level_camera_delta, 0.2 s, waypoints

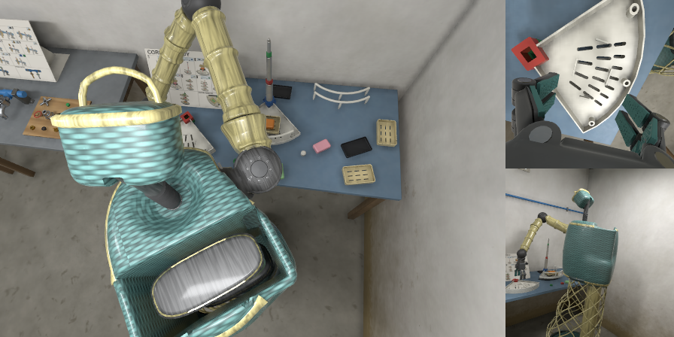R -480 1175 633, 0 100 0, -13 0 -99, 103. Base. Camera 1297, -6 94 35, 100 6 0

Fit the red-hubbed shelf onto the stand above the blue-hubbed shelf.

R525575500 B500500500
